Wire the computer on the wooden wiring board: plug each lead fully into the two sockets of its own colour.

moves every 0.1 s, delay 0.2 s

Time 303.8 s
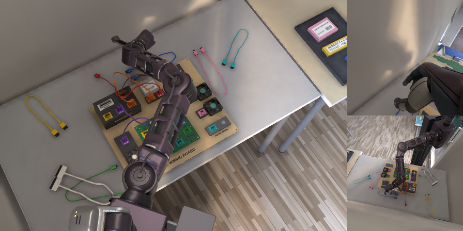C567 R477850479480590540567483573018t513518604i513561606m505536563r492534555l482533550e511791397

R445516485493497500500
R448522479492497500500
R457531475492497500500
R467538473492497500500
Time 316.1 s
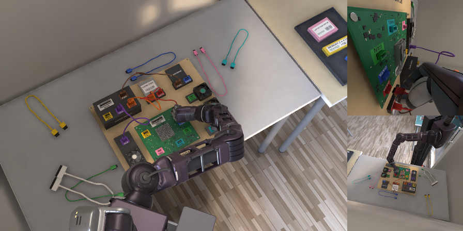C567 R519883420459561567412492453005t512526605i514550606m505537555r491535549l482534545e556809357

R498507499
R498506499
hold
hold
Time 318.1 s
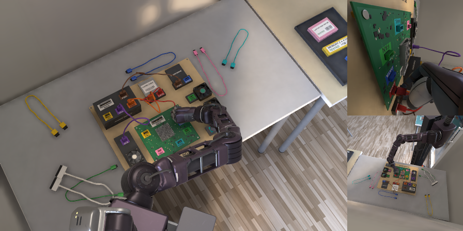C567 R519886420459562567412493453008t508524604i513553606m505538553r491536547l481534543e556811357

R500489500499497494500t503501500m500500504r500499503l501499504
R504492503i500499500m500500505r500500502
R508496504r500500502l500500503
R506499503m500500502
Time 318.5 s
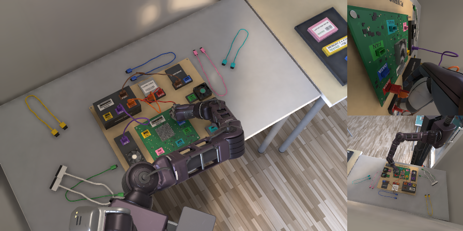C567 R519882421462567564414500449015t511520604i512559605m506537559r491534551l482533547e556805359

R501500501t501500500m500501502r500500502
Rr500500502l500500501
hold
Rr500500502
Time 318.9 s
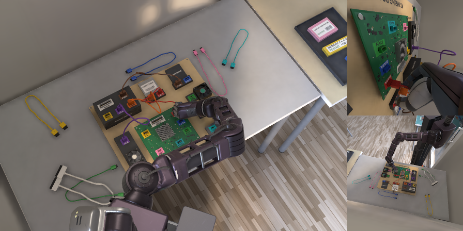C567 R521882422462567564414500449014t512521604i512559605m506536561r492534553l482533549e556805360

Rr500500501
hold
R499500499
R499500499500499499500
hold
R499500499500500500500
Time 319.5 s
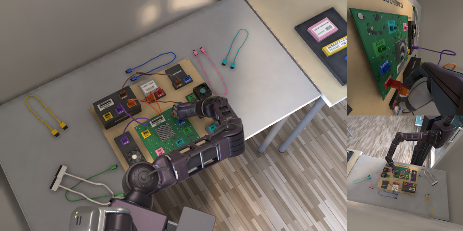C567 R521882422462567564414500449014t513521604i512558605m506537563r492534555l482533549e556805360

hold
Rt500505500i500495500l501499501
hold
Ri501494500
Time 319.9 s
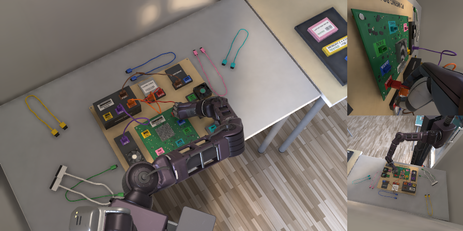C567 R521882422462567564414500449013t513522604i512558605m506537563r492534555l482533550e556805360

hold
R499499500t501510497i502488497m500500499r500500499l500500499
Rt500502500i500497500m500499500r500500501l500501500
Rt501511497i502488496m500500499r500500499l500500499
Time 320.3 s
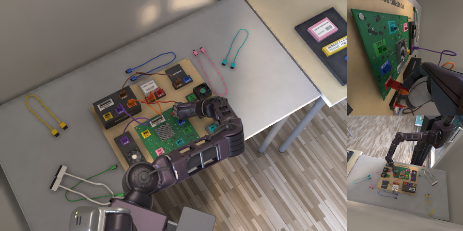C567 R521882422462567564414500449006t513526604i513553606m506537563r492534555l482532550e556805360

Rt500496501i500501500m499500500r500500501l500500501
R500500498t499497501
R502501497t499494502i499503501
R502502497t499498501i499502501
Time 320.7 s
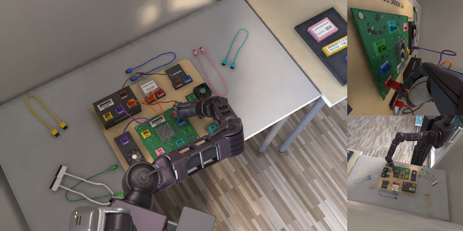C567 R521882422462567564414500449001t513530604i514550605m505537562r492534556l482533550e556805360

R501504499r500500499l500500499
R500506500
R500508500
R499508500i500498499
